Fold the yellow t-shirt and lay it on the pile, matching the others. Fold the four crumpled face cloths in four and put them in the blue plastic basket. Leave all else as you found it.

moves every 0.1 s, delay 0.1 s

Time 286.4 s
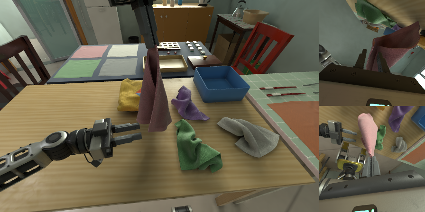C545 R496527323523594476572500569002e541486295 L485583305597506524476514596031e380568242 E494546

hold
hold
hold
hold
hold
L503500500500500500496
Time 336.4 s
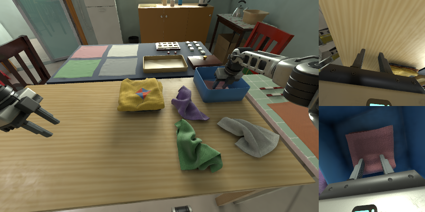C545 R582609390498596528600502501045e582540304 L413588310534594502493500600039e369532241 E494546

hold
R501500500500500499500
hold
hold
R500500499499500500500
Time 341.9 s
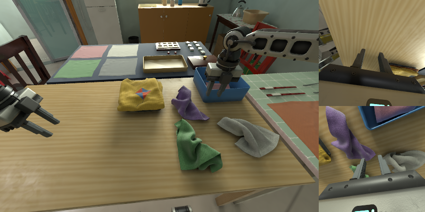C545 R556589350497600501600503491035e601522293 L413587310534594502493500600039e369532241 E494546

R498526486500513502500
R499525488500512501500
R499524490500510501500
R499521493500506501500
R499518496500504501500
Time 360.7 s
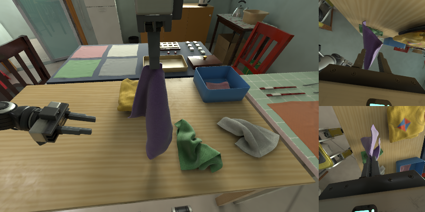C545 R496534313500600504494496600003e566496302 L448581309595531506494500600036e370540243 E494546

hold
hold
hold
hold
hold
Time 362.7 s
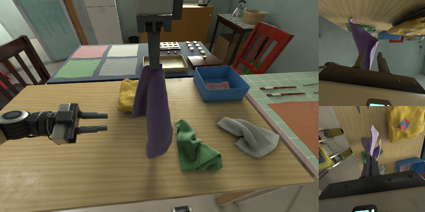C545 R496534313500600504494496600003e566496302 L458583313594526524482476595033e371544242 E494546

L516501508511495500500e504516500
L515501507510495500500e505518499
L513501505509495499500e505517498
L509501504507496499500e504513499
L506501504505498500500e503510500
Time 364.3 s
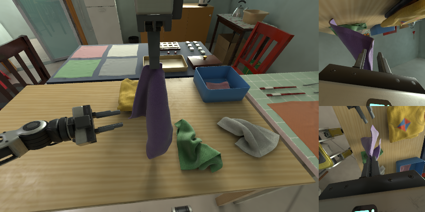C545 R496534313500600504494496600003e566496302 L468583317591517538472456585033e374555242 E494546

L511501503e505510504
L512502503
L513502503
L512502503
L511501503
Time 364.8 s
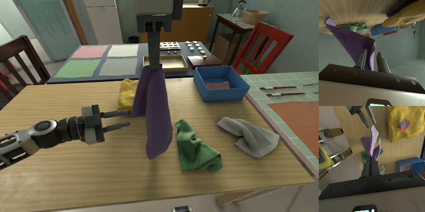C545 R496534313500600504494496600003e566496302 L474584319591517538472456585030e377560245 E494546

L509501503e505508504
L507501502
hold
hold
L500500500
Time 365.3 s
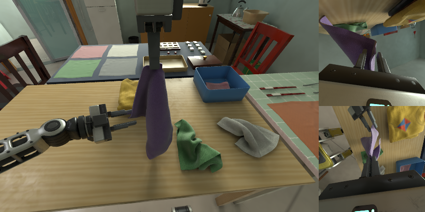C545 R496534313500600504494496600003e566496302 L478585320591517538472456585030e379562248 E494546

L500500500500500500470
hold
hold
hold
hold
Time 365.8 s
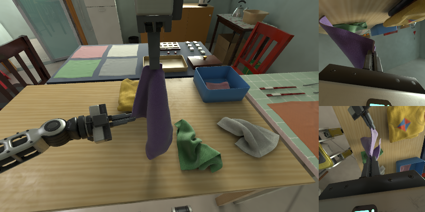C545 R496534313500600504494496600003e566496302 L478585320591517538472456585003e379562248 E494546

hold
hold
hold
hold
hold
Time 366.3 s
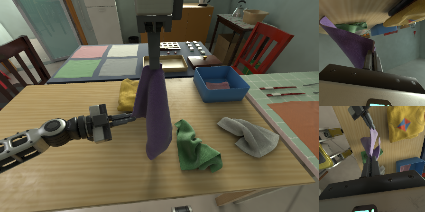C545 R496534313500600504494496600003e566496302 L478585320591517538472456585003e379562248 E494546

hold
hold
hold
hold
hold
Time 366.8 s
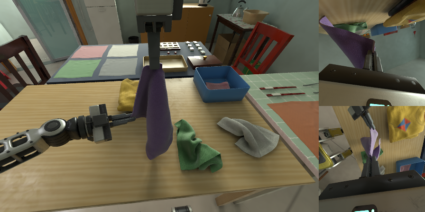C545 R496534313500600504494496600003e566496302 L478585320591517538472456585003e379562248 E494546

hold
hold
hold
hold
hold
hold
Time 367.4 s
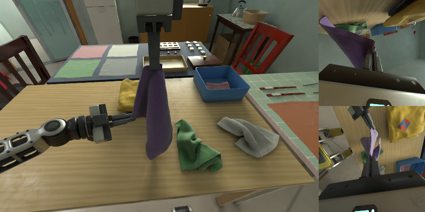C545 R496534313500600504494496600003e566496302 L478585320591517538472456585003e379562248 E494546

hold
hold
R499501500500499501500 L497499500499500502500
R499502501499499503500 L493498500498499504500
R499502501499500504500 L490497500497499506500
R499502501500500505500 L488497499496500507500
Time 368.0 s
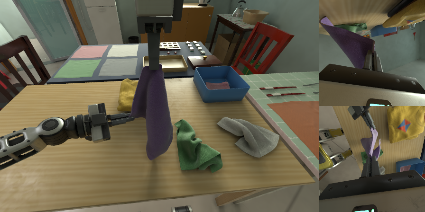C545 R496534313498600503493497600003e567497302 L477584320590521539473456586003e377559248 E494546

R499503501500500505500 L487496499495500508500
R498503501499499505500 L487496499495500508500
R498503502499499506500 L485495500495500509500
R498504502499500506500 L484494499495500510500
R499504502499500506500 L483492498494499510500
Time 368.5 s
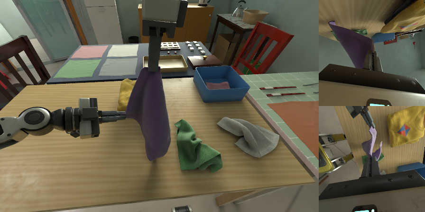C545 R495536314488599502494497600003e571500302 L469582320585537537479460589003e373547249 E494546

R499504502499500507500 L483492498494499510500
R498504502499499507500 L482490498494500510500
R498504502499499507500 L482489498493500511500e498483499
R498504502499500507500 L481488499493499511500
R499504502499500507500 L481486498493499512500
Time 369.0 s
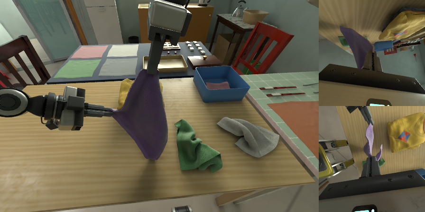C545 R494538315476597501494498600003e576505303 L460577319576557533485466593003e371536247 E494546

R498504501499499507500e511506498 L481485498493499512500
R498504502499500508500 L482484498493500512500
R498505502499500508500 L484484497493500511500
R498505502499500508500 L485483497493500511500
R498504502499499507500 L486482498494500512500
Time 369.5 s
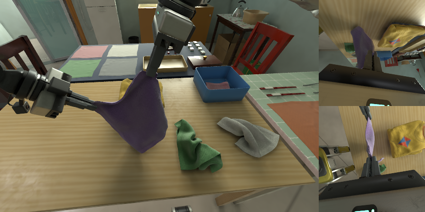C545 R494540316462593499494498600003e582509302 L450569318560575526490475596003e371530248 E494546

R498504502499499507500 L487482498494500512500
R498504502499500507500 L488483498493499511500
R499504502499500507500 L489483497493499511500
R498504502499500507500 L491484497494500511500
R498504502499500507500 L492484498494500510500
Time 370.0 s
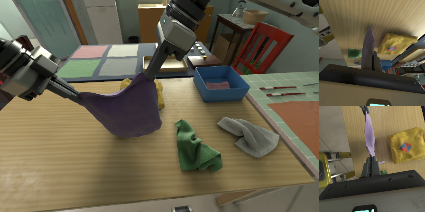C545 R493543317450587498494499600003e587515301 L442559317542589517493484599003e373525254 E494546

R498504502499499507500 L493485499494499510500
R499504502499499506500 L494486499494499510500e508485514
R499503501499500506500 L495488499494500509500
R499503501500500505500 L496489499495500508500
R499503501500500505500 L497491499495500508500
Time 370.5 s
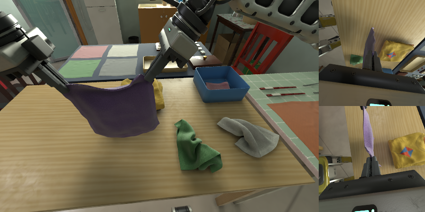C545 R492545318440580497494500600003e591521300 L439551316524597508494493600003e377518262 E494546

R498503501499499505500 L497491499496500507500
R499503501499499504500 L498492499496500507500
R499502501499500503500 L498493499497499506500
R500501500500500502500
L500499500499500501500
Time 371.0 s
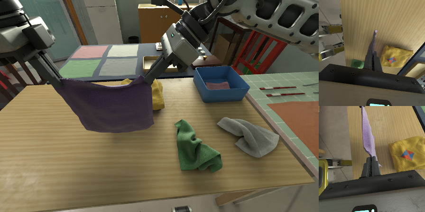C545 R491547319434575496494500600003e593525299 L437547315511599501494500600003e381514267 E494546

hold
hold
hold
hold
hold
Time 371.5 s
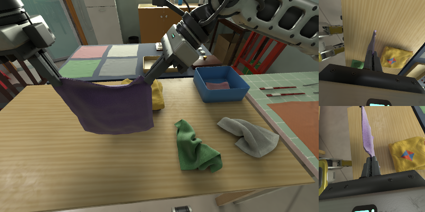C545 R491547319433574496494500600003e594525299 L437546316510600501494500600003e382514268 E494546

hold
hold
hold
R500503500 L499503500
R500507500 L498507499
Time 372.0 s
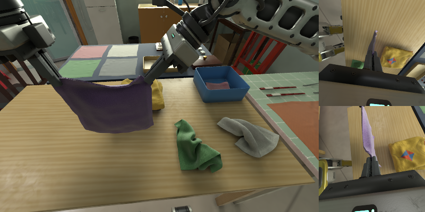C545 R491547319433574496494500600003e594525299 L437546316510599501494500600003e382514268 E494546

R500511499 L497511499
R500513499 L497513499
R501513499 L497513498
R501513498 L498513498
R500512497 L499512497
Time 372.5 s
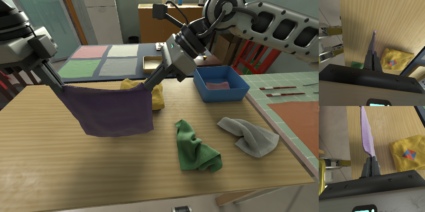C545 R491552319433574496494500600003e594528298 L436552315510599501494500600003e380516266 E494546

R500511497 L500511496
R501510495 L500510495
R501511493 L500510494
R501512493 L501511493
R501512492 L501512492
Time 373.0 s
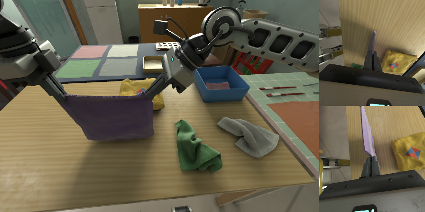C545 R491558316433574496494500600003e596530297 L435558313510599501494500600003e379519264 E494546

R501512491 L500512490
R501513488 L501513488
R501514486 L501514486
R502514484 L501515484
R502514482 L501515483e494502488
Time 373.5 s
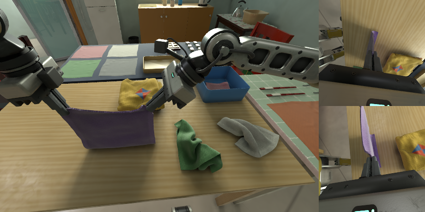C545 R492566310433574496494500600003e598533296 L436565307510599501494500600003e376522260 E494546

R502515482 L501515482
R501516482 L502515482
R501516483 L501515483
R502515483499500500500e502502497 L501515483499500499500
R502515482498500499500 L501515482498500499500
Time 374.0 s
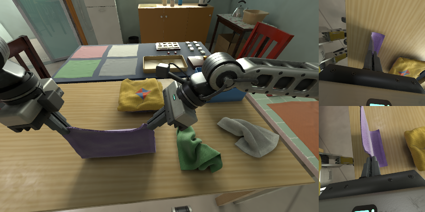C545 R492574301433574496494500600003e600537293 L437574297510599501494500600003e373524254 E494546

R502515481497499499500 L501515481496500500500
R502516481495499498500 L502515481495500500500
R501515483494500498500 L502515482495500500500
R501515484494500498500 L501515484494500500500
R501514488494500498500 L500514489494500499500
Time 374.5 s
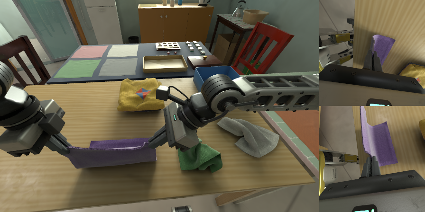C545 R493582291435575491494507600003e601540293 L437582287511599495494506600003e371527250 E494546

R501513492494500498500 L500514493493500499500
R500513497494499498500 L500513497493500500500
R500512501493499498500 L500512500493500500500
R500511503493500497500 L500511503493500500500
R500511504493500497500 L500511504493500499500
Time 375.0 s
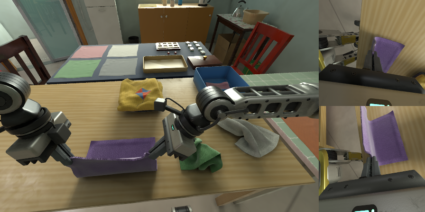C545 R493589288438576482493518598003e599544293 L437589284512598482494518598003e372530252 E494546

R500510505492499497500 L499510505493500499500
R500510506492499497500 L499510506492500499500
R499510507494499497500 L499510507493500500500
R500510507495499497500 L500510507494500500500e506502513
R500510508495500497500 L499510508495500500500e506502512
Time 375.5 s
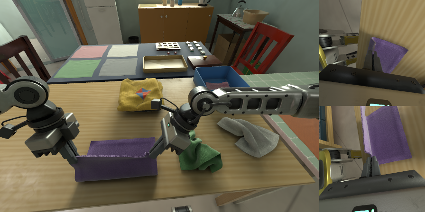C545 R493595290442576471494531595003e596546295 L437595287513594469494532595003e375533259 E494546

R499511510495500497500 L499511510496500500500e506502512
R499512512495499497500 L499512512496500500500
R499512514496499498500 L499511515496500500500
R499512516496499498500 L499512515495500499500
R499511516496499498500 L499512515496500499500
